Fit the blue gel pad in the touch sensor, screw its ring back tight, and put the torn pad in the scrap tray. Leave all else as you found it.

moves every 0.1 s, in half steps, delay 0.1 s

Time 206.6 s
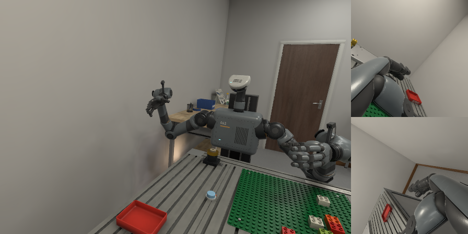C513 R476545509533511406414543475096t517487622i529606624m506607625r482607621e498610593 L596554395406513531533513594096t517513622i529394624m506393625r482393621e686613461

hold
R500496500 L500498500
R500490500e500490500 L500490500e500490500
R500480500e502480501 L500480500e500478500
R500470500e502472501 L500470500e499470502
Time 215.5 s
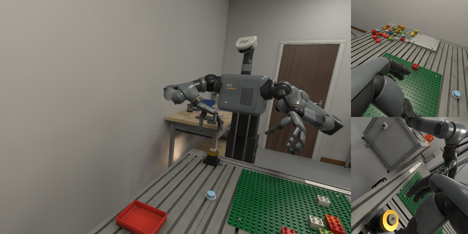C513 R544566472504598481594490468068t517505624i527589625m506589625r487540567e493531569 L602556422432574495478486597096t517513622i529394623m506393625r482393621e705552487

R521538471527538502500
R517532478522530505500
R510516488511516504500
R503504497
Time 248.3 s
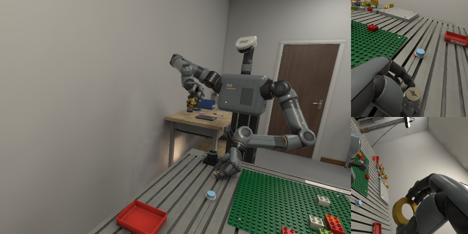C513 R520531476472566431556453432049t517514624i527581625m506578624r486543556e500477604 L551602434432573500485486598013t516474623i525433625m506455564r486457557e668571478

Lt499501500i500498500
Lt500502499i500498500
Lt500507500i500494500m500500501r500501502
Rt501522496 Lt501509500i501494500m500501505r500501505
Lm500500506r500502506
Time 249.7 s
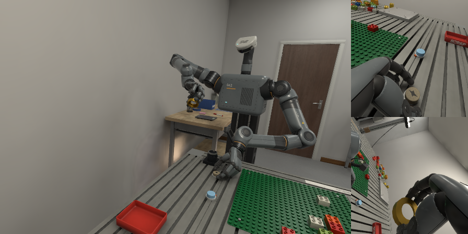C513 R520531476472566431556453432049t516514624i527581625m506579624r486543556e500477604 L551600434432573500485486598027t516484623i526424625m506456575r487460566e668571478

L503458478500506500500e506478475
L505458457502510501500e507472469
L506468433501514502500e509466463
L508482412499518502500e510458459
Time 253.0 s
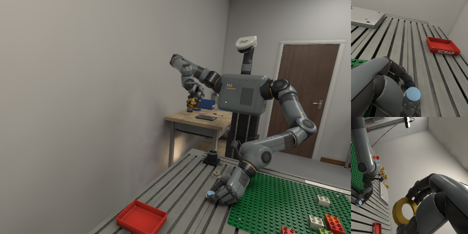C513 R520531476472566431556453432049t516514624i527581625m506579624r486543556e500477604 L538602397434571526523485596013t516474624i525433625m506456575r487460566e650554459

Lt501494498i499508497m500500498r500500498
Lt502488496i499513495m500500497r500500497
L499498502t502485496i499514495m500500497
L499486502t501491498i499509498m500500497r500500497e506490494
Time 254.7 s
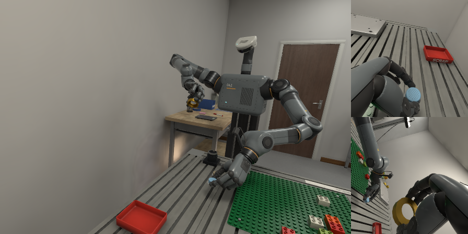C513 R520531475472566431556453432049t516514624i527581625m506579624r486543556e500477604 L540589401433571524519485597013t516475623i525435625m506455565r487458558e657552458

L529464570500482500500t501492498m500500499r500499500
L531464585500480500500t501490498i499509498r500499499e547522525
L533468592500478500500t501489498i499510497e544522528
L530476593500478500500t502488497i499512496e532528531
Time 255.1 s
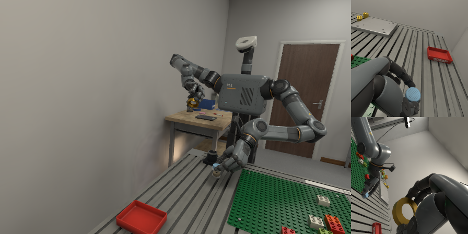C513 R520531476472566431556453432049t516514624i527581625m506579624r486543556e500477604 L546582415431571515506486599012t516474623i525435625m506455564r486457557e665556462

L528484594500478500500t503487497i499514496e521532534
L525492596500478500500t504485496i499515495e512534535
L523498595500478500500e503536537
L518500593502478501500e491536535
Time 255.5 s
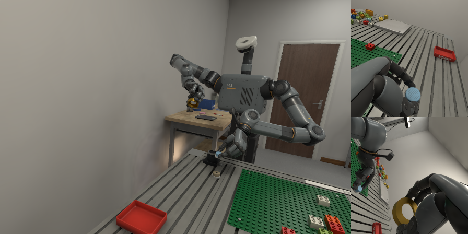C513 R520531476472566431556453432049t516514624i527581625m506579624r486543556e500477604 L553579438429570500487486598012t516473623i525435625m506455564r486457557e671565471

L511498593502478501500e477534533
Rt503521496 L504494595501476498500e463536533
L501494599501478498500e453536536
L511502602500480500500e463534539
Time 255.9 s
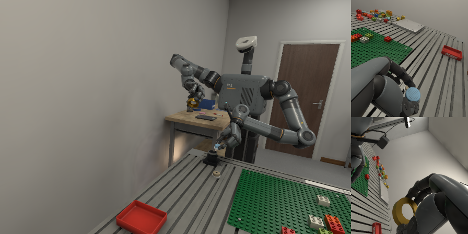C513 R520531476472566431556453432049t517514624i527581625m506578624r486543556e500477604 L555577458430570488470486594012t516473623i525435625m506455564r486457557e664572479

L525512596500482500500e481530540
L541524565501488498500e514522542
L547528531501494498500e542516548
L531520509e535510536
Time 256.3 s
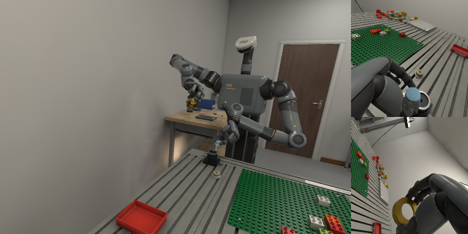C513 R520531476472566431556453432049t517514624i527581625m506578624r486543556e500477604 L561580472432570481461486591012t516473623i525435625m506455564r486457557e664577486

L510508501t503490498i499510497m500500499
Lt503492499i499509498
Lt503494499i500506498
Lm500500501
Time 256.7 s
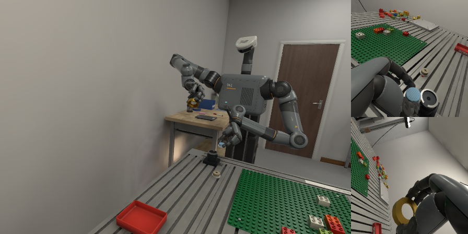C513 R520531476472566431556453432049t517514624i527581625m506578624r486543556e500477604 L564582472432571481460486591013t516474623i525435625m506455563r486457557e668578490

Lt502493499
hold
Rt501521497 L502500501
hold
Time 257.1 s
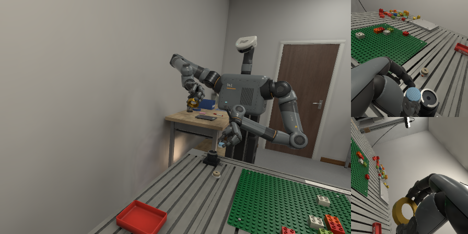C513 R520531476472566431556453432049t517514624i527581625m506578624r486543556e500477604 L564582472432571481460486591013t517474624i525434625m506455564r486457557e668578490

hold
hold
hold
L490502493502500507500
L477508487507500512500
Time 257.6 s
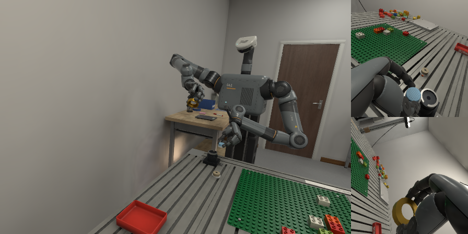C513 R520531476472566431556453432049t517514624i527580625m506578624r486543556e500477604 L564582472431570481460486591013t517474624i525434625m506455564r486457557e668578490

L470512482508500515500
L467512479507500519500t500492498i499508498
L470510482505502516500e497498495
L476510489505502510500t501491498i499509498
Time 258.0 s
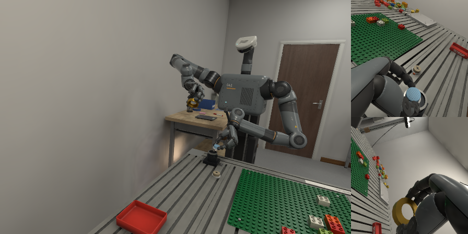C513 R520531476472566431556453432049t517514624i527580625m506578624r486543556e500477604 L557585468423562485463476590013t516474623i525434625m506455564r486457557e668578491

L481510492503500505500t502490497i499511497
L487510496t502494499i499507499m500500499
L492510500
L498506499m500500501
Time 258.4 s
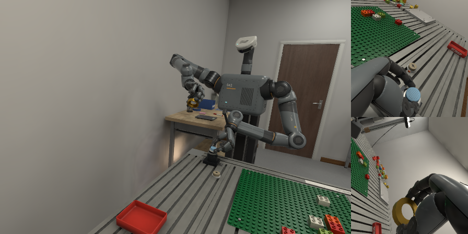C513 R520531476472566431556453432049t517514624i527580625m506578624r486543556e500477604 L553587467421560486464473589013t516474623i525434625m506455564r486457557e666579491

L504504499m500500501
L507502498
L504500499497500495500
L500502500495500490500
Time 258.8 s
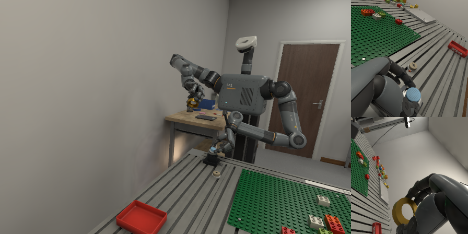C513 R520531476472566431556453432049t517514624i527580625m506578624r486543556e500477604 L553588467421560486464474589013t516475623i525435625m506455564r486457557e667579491

L496502501494500486500
L496502501495500484500
L497502503494500486500
L497504503495500488500e480498490
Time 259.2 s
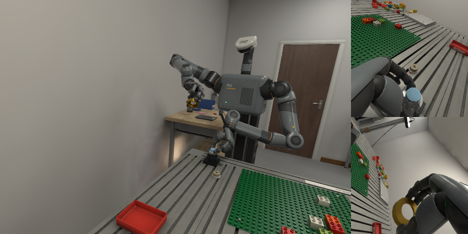C513 R520531476472566431556453432049t517514624i527580625m506578624r486543556e500477604 L553588467428567483461482590013t516475623i525435625m506455564r486457557e663579490

L498504501498500493500t502491498i499508497
Lt502489498i499509497m500500499
Rt501522496i500489499 L499504502501500498500t502488497i499511496
Lt502487497i499512496
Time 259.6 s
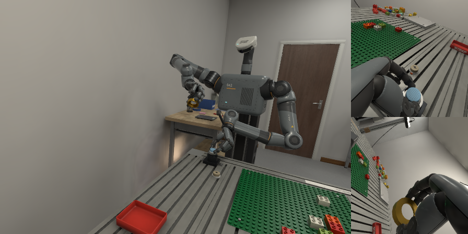C513 R520531476472566431556453432049t517514624i527580625m506578624r486543556e500477604 L553588467431570481461486591012t516474623i525435625m506455564r486457557e660578488

Lt503485496i499514495
Lt502489497i499511497
Lt501496499i500504499
Lt500501500i500499500
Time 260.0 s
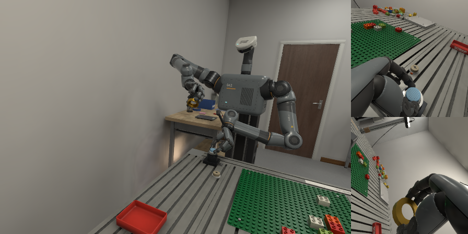C513 R520531476472566431556453432049t516514624i527580625m506578624r486543556e500477604 L553588467432570481461486591013t516474623i525435625m506455563r486457557e660578488

Lt500501500i500498500
Lt500502500i500498500
Lt500502500i500497500
Lt501506500i501493500m500500502r500501502
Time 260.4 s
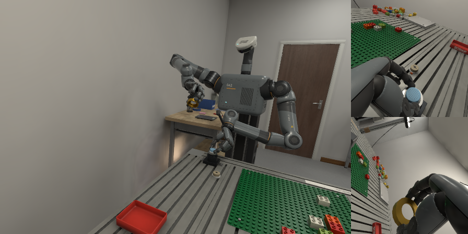C513 R520531476472566431556453432049t516514624i527580625m506578624r486543556e500477604 L552588467432570481461486591016t516477623i525434624m506455563r486457557e660579488

Lt501507500i501488500m500501506r500501505
Li501487501m500502507r500502506
Li501493501m500501507r500502506
L501496498i500500501m500500505r500501505
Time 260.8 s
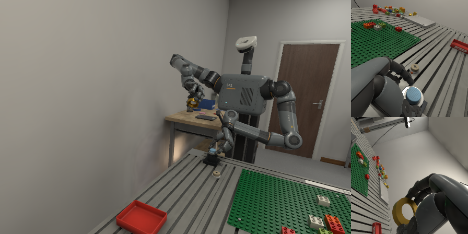C513 R520531476472566431556453432049t516514624i527580625m506578624r486543556e500477604 L553589467432571481461486591027t517483623i526421625m506457571r487459563e660579488

L501480498i500503500m500499504
L499464496r500500502
L495454482
R502502499502502499500 L495450461e485488474
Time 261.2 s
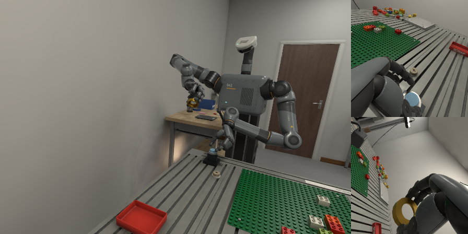C513 R520531476472566431556453432049t516514624i527580625m506578624r486543556e500477604 L552583466432571482461486591027t516484623i526424625m506456575r487460566e658578488

R510516495508508494500 L507454437501502498500
R522532488514514488500 L521462417
R537550482523522480500 L534464408500502500500
R546564479528528475500 L544464403500502500500e541474469
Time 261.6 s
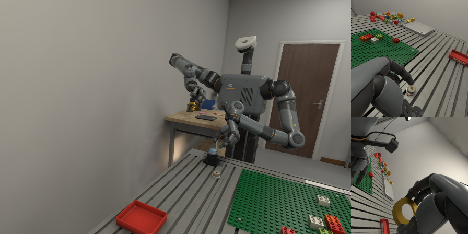C513 R523536474472573438547455424049t516514624i527580625m506578624r486543556e499476600 L555574451432571483462486591027t516484623i526424625m506456575r487460566e658575482

R551574478533532473500 L555466404501502498500e549472471
R551580476537534469500 L562464406e551472478
R552580474537536469500 L572466413501502498500e558474488
R552582474535536469500 L582466423e562474496
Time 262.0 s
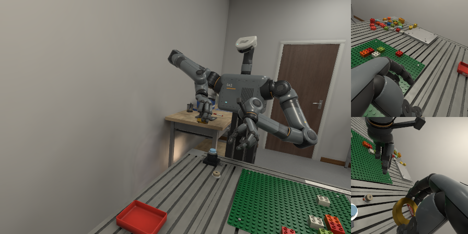C513 R536556469480594471512473405049t516514624i527580625m506578624r486543556e499474570 L569566428433572485463485592027t516484623i526424625m506456575r487460566e672568476

R551580476534534471500 L593464441e571476507
R548578479532532472500 L602464460499500498500
R536570484523524478500 L596468479499502498500
R522562490517516486500 L583474494
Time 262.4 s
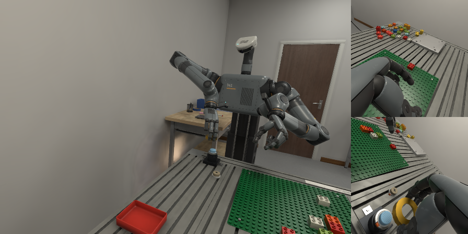C513 R546572465495600494488494401049t516514624i527580625m506578624r486543556e502479553 L588559418433573485464486592027t516484623i526424625m506456575r487460566e684564478

R509552497509508492500 L564480509501500498500
R502544501t503521496 L545486516
R500534500 L524494511
R500526500 L507500504
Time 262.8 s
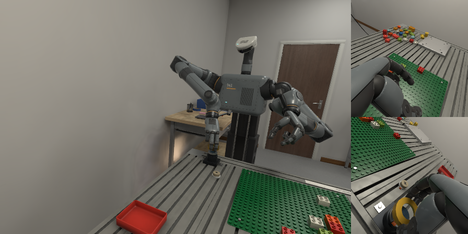C513 R548583464500600501482501402049t516514624i527580625m506578624r486543556e503486545 L601555420433573486464486592027t516484623i526424625m506456575r487460566e694563485

R500514500
R500504500
hold
hold
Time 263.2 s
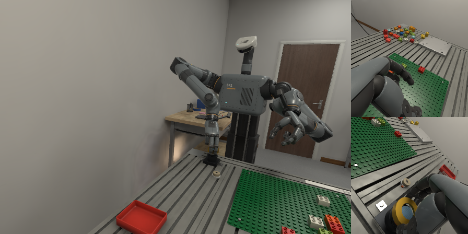C513 R548586464500600500482500402049t517514623i527581625m506578624r486543556e503488544 L601555420434573486464486592027t516484623i526424625m506456575r487460566e694563486

hold
hold
R498500501
hold
hold
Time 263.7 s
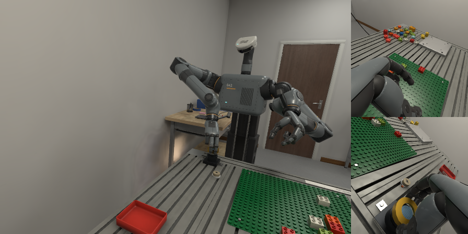C513 R548586464500600500482500402049t517514623i527581625m506578624r486543556e503488544 L601555420434573486464486592027t516484623i526424625m506456575r487460566e694563486

R499502502
R499504502
R500506500
R500506500
